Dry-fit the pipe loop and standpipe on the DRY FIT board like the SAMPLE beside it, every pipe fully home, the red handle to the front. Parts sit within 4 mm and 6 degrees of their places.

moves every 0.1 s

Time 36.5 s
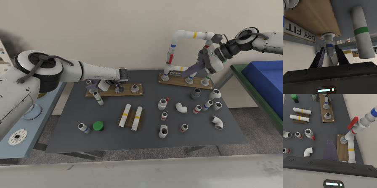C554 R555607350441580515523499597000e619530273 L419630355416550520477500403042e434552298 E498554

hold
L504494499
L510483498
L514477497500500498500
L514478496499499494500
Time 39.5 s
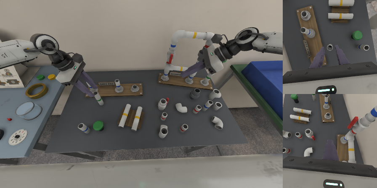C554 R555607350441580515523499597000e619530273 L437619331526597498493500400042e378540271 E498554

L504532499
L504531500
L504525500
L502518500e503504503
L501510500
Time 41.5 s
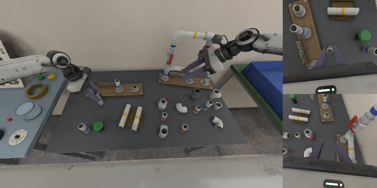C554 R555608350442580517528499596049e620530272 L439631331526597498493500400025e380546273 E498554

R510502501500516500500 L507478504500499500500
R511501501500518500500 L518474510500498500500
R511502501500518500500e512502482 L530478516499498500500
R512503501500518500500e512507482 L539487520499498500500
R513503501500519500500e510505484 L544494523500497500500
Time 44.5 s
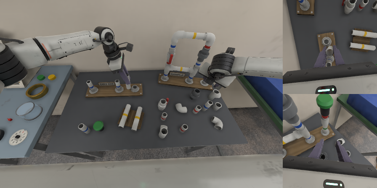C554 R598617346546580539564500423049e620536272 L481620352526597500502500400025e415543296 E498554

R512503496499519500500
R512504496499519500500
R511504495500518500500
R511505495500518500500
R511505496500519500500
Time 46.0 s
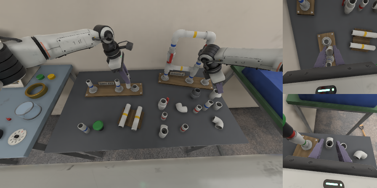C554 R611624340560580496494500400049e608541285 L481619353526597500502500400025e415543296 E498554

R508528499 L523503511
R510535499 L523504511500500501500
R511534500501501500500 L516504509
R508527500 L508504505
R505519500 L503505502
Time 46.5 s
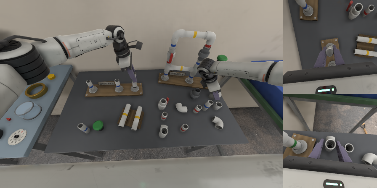C554 R616641340560580495493500400049e606549286 L490621357525597500502499400025e427545298 E498554

R503510500 L500507500
L499509499
L500510500
L500511500
L500509500
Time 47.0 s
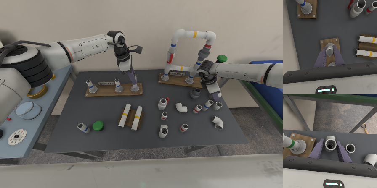C554 R616643340560580496493500400049e606550286 L490627357526597500502499400025e428548298 E498554

L500507500
L500505500
hold
hold
L500503500500500500516
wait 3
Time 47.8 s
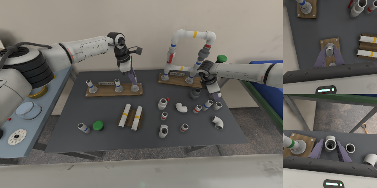C554 R616643340560580496493500400049e606550286 L490627357526597500502500400025e428549298 E498554

hold
hold
hold
L500498500
L500497500
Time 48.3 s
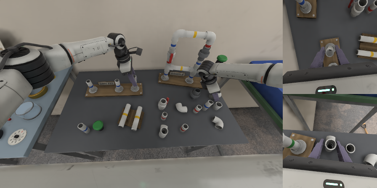C554 R616643340560580496493500400049e606550286 L490628357526597500502500400041e428549298 E498554

hold
L499497500
L498487500
L497475499500499500500
L495467498500497501500e490478500
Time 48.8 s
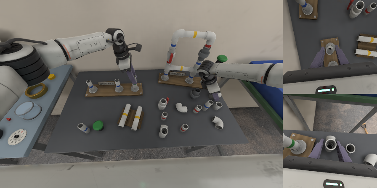C554 R616643340560580496493500400049e606550286 L490622357526597501503500400041e426545298 E498554

L494466496500494501500e487476499
L493475486500488501500
L492488474499483501500
L492496468499482501500
L493500467499482500500
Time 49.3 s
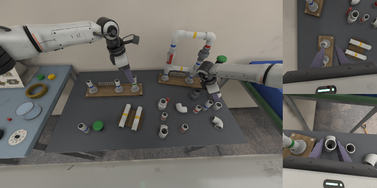C554 R616643340560580496493500400049e606550286 L486611347523597507527500404041e413536295 E498554

L493504467499481501500
L493505468499481501500
L493506467499481501500
L493507467499481501500
L493508468498481501500
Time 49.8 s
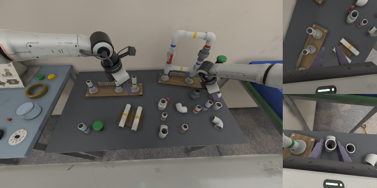C554 R616643340560580496493500400049e606550286 L481614329517597514559501419041e402532291 E498554

L493510468498482501500
L493510469498482501500
L492511469498481501500
L492512469499481501500e496501498
L493513469499481500500e498501499
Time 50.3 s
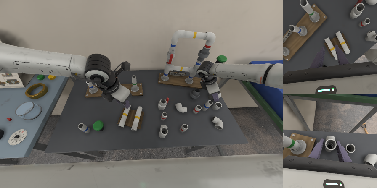C554 R616643340560580496493500400049e606550286 L477620312511598517584500445041e399533289 E498554

L493515470498481500500e499506500
L493518472498481501500
L495522480499484501500
L498522488499489500500
L499514494499494500500
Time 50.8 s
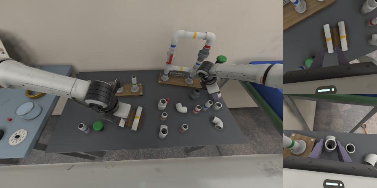C554 R616643340560580496493500400049e606551286 L474630299505598517596500473041e400540289 E498554

L499505498
hold
hold
L500513501
L501525502
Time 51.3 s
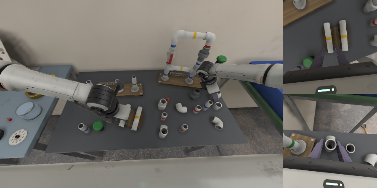C554 R616643340560580496493500400049e606551286 L474634299504598517597500475041e400542290 E498554

L501526502
L501520501
L500511500
hold
hold
R500500500500500500460 L500499501500500500460
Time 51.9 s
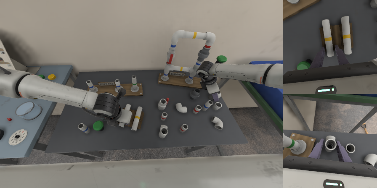C554 R616643340560580496493500400049e606551286 L474643299504599517597500475041e402548290 E498554

R500500500500500500460 L500500501500500500460
R500500500500500500460 L500500500500500500460
L500500499500500500473
R500500500500500500460
R500500500500500500490 L500500500
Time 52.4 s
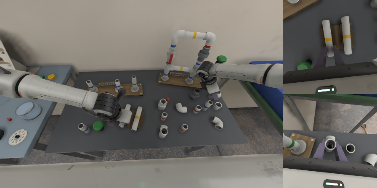C554 R616643340560580496493500400033e606551286 L474643299504598517597500475025e402548290 E498554

R500500500500500500490
R500500500500500500490
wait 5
R500498500500499500500 L500498500
R497487500500496500500 L500490500e499490501
R494475500500493500500 L499480501500501500500
R488472501500488500500 L492477503500506501500
R482474501500484500500 L485478506501512503500
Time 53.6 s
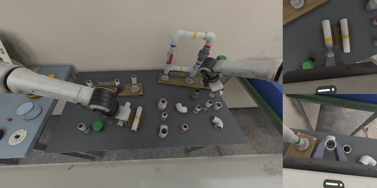C554 R613635340560580503505501400033e610545283 L473636300505598517596500471025e399542289 E498554

R478476501500482500500 L480480509501516503500
R477477501499481500500 L477481510501517503500
R476479501499481500500 L475483511501518503500
R475480500500481500500 L474484511502518503500
R474480500500481500500e505487495 L473484511502517503500e480485480
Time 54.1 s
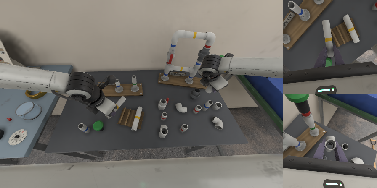C554 R600622341555580524540500408033e615538278 L460625306505598518581507442025e387533280 E498554

R473481500500482500500 L473484511502517503500e481486479
R472483500500482500500 L473485512503518503500e480490477
R471484500500481500500 L473486512503518503500
R469485500500481500500 L474486512503518503500
R469487500500482500500 L474486512503518503500
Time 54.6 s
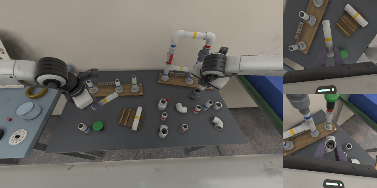C554 R586613341544580541568500426033e616533277 L447618312506598521559513421025e376528268 E498554

R468489500500481500500 L473486513503518502500
R467491499500481500500 L474486512503517502500
R466492498500481500500e499493501 L474485512503517502500
R466493498500481501500e498493501 L475485513503518501500
R466494498500481501500e498495501 L475484514504518501500
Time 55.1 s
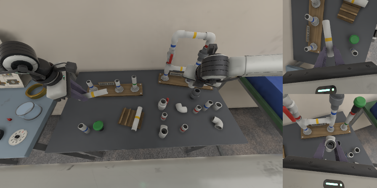C554 R566608340525580555591500458033e616530277 L431609320512596524526520406025e368528254 E498554

R465496498500481500500e496496504 L477484513504517501500
R465497498500481500500 L487485512503515501500
R465498497500481500500 L497489510502511501500
R465499497500481500500 L501494506501506501500
R465499497500481501500
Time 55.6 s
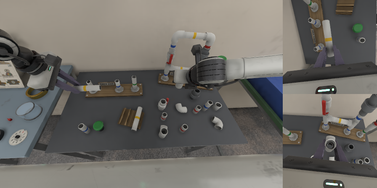C554 R546606339504580560600500494033e613530280 L425603325516595525503525403025e367528251 E498554

R465499496500481501500e495496504
R465499496500481500500
R465500496500481500500
R465500496499482501500
R465500495500481500500e489496508
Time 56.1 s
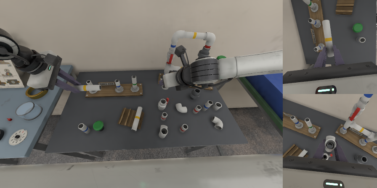C554 R527606337482580557595501530033e609529283 L425602325516595525503525403025e367528251 E498554

R466499495500481500500e488495508
R466499495500481501500e489496507
R466500495500481501500
R466500495500481500500
R465500495500481500500
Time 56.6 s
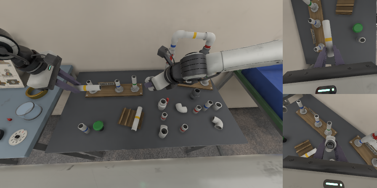C554 R507606335462580547578500562033e602526288 L425602325516595525503525403025e367528251 E498554

R465500494500481501500e481495510
R466500493500481501500e481492509
R467499494500481500500
R467499494500481500500
R467499494500481500500
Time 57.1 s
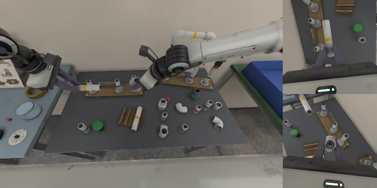C554 R488605332448580530551501586033e591522294 L425602325516595525503525403025e367528251 E498554

R467500493500481500500
R468500493500481500500
R468500494500481500500
R468500494500481500500
R468500494501481501500
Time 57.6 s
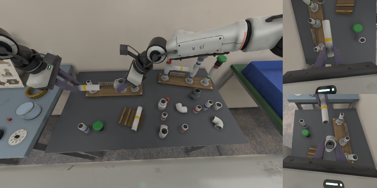C554 R470605328441580509517502599033e578529300 L425602325516595525503525403025e367528251 E498554

R469500494501483501500
R472500495500487500500
R483499497500493500500
hold
R500500500
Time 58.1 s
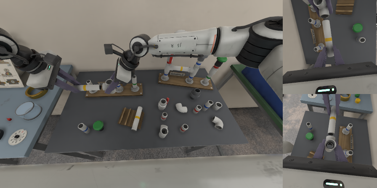C554 R459605326440580497497501600033e568536302 L425602325516595525503525403025e367528251 E498554

hold
R500500500
hold
L501499500
L504499501
L506499502
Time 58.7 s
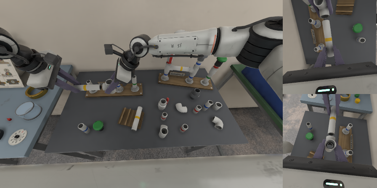C554 R458605326440580497497501600033e568536302 L425602325516595525503525403025e367528251 E498554

L506499501500501500500
L507500500
L508500500
L509500501e504494507
L511500500
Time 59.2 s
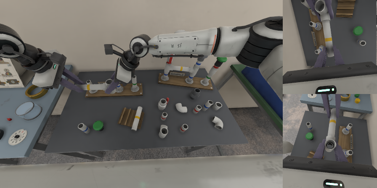C554 R459606326440580497497501600033e568536302 L429602326516596525502525403025e368526254 E498554

R498500500 L512500500
R494500499 L513501500500500498500
R490499499 L514501501498501497500
R488498499500500502500 L513501501495501496500
R489498499 L511501500497501497500
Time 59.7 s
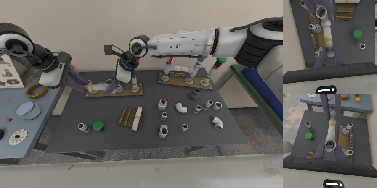C554 R458607327440580497497501600033e567537302 L433603326517596521503521402025e371525258 E498554

L511499500506501497500
R491497497 L508498499508502498500
R496497496500500501500 L503497498502502499500
R499498498 L502497499498501499500
L501499500
